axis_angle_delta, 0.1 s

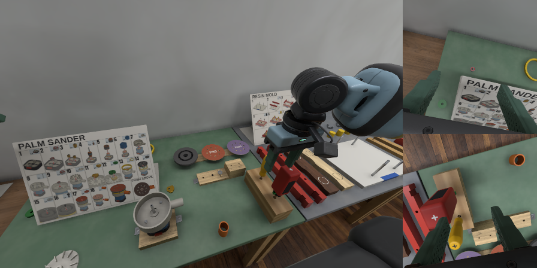R 364 -303 265, 0 0 -100, 4 100 0, 57. L 653 464 369, 56 0 -83, 0 -100 0, 78. Base. Head -16 36. Camera 168 -24 566, 77 -22 -59, -28 -96 0

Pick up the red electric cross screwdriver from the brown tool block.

right position: -0.3 -4.2 -0.4; rotation: -0.24 0.07 0.97 2.1
left position: 0.0 0.0 0.0
base: 0.0 0.0 0.0
